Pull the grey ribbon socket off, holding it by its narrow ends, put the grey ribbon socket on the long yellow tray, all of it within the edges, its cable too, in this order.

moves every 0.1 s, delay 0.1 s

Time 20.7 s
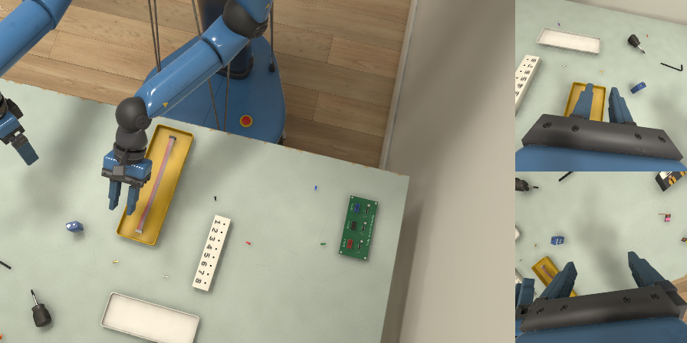C575 R363776338501596473425519564094e393739425 L421785305478566428404500529031e492742403

hold
hold
L500500500
hold
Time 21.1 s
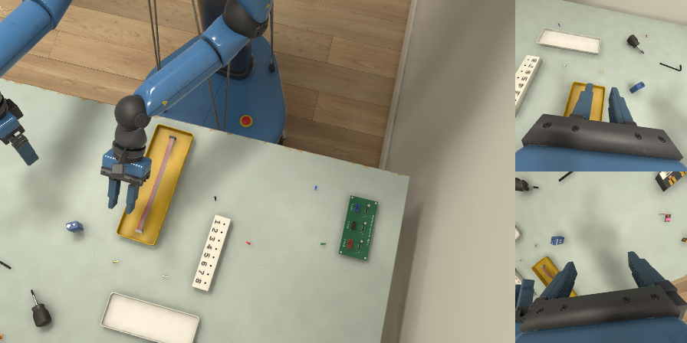C575 R363776338501596473425519564094e393739425 L421785305478566428404500529031e492742403

hold
hold
hold
hold
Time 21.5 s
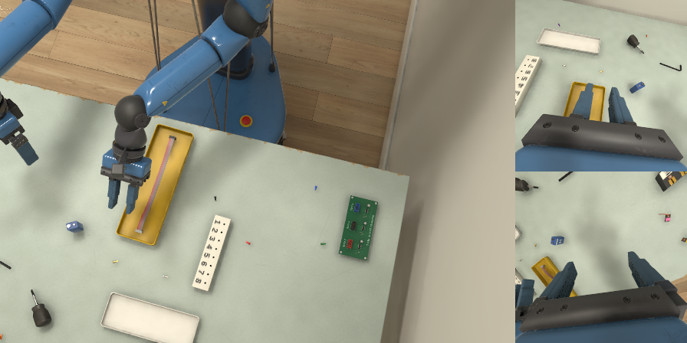C575 R363776338501596473425519564094e393739425 L421785305478566428404500529031e492742403

done
